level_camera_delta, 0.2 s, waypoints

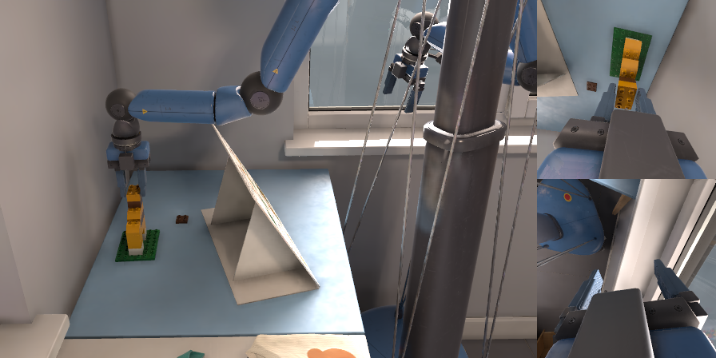R 370 577 1580, -17 97 17, -45 -23 86, 94. L -339 685 1245, -1 100 0, -100 -1 -7, 38. Base. Camera 1570, 0 47 88, 100 1 0

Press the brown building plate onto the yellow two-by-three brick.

R500500500 L501482504500505502510 B500500500
